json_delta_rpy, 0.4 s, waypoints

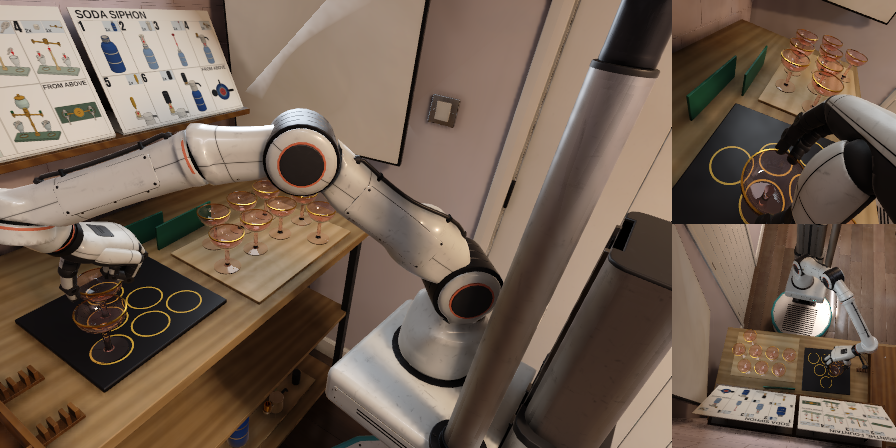R 652 356 122, 28 3 -96, 10 -100 -1, 79, tips 21 12 177, 34 114 178, 9 111 178, -15 61 79, -31 60 72. Base. Camera -103 612 699, 51 -70 -50, -77 -63 11

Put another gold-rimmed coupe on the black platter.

{"arm": {"position": {"x": 0.6, "y": 0.0, "z": -2.2}, "grip": 0.59, "thumb": {"thumb_x": 0.0, "thumb_y": -1.2, "thumb_z": 0.0}, "index": {"index_x": 0.1, "index_y": 1.1, "index_z": 0.0}, "middle": {"middle_x": 0.0, "middle_y": 1.1, "middle_z": 0.0}, "ring": {"ring_x": 0.4, "ring_y": -0.2, "ring_z": 0.4}, "little": {"little_x": 0.7, "little_y": -0.1, "little_z": 0.0}}}
